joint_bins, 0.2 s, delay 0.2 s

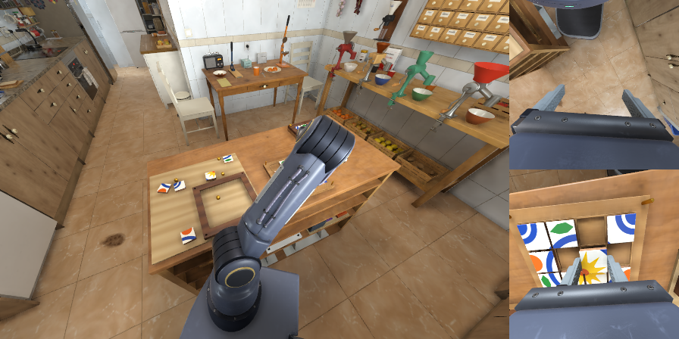R joints -27 -31 -121 86 -27 58 -34, -105 -641 58, 0 0 -100, 84 54 0, 48. L joints -22 10 -1 83 -19 94 21, 405 183 324, 0 0 -100, 0 100 0, 110. Torso joints 513. Base. Head -79 47. Camera -14 -79 667, 13 -67 -73, -98 -20 0

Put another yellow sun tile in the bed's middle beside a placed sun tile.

127 127 127 128 127 127 129 90 128 128 128 128 128 128 128 255 128 128 128 128 128 128
